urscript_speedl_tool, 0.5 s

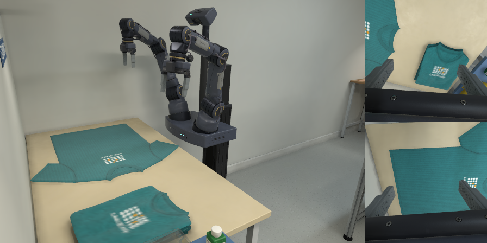R -317 176 1580, 0 100 0, 56 0 -83, 110. L -35 223 1045, -12 98 -14, 74 -1 -67, 110. Base. Camera 625, 0 32 95, 100 -1 0

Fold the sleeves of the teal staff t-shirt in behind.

speedl(in_tool([0.000, 0.000, 0.000, 0.00, 0.00, 0.00]), a=5) # right
rq_move(0) # right
speedl(in_tool([-0.095, 0.113, 0.050, -0.02, -0.13, -0.17]), a=5) # left
rq_move(0) # left
set_base([0.000, 0.000, 0.000])
